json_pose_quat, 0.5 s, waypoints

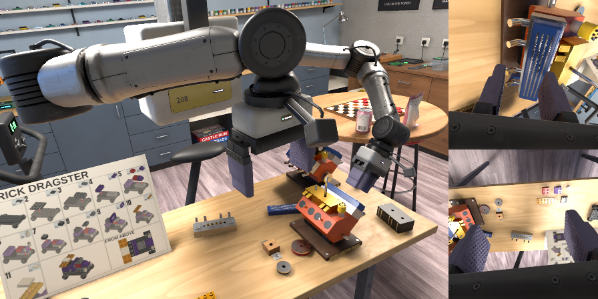R 603 -148 432, 0 0 -100, 0 -100 0, 94. L 436 302 147, -7 -57 -82, -13 -81 58, 43. Base. Camera 889 -380 645, -79 43 -43, 51 85 -8
{"right": {"position": [0.603, -0.148, 0.432], "rotation": [0.000, -1.000, 0.000, 0.000], "gripper": 0.094}, "left": {"position": [0.436, 0.302, 0.147], "rotation": [0.303, 0.950, -0.074, -0.012], "gripper": 0.043}, "base": [0.000, 0.000, 0.000]}

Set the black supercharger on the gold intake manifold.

{"left": {"position": [0.496, 0.399, 0.089], "rotation": [0.050, 0.989, -0.139, 0.001], "gripper": 0.062}}
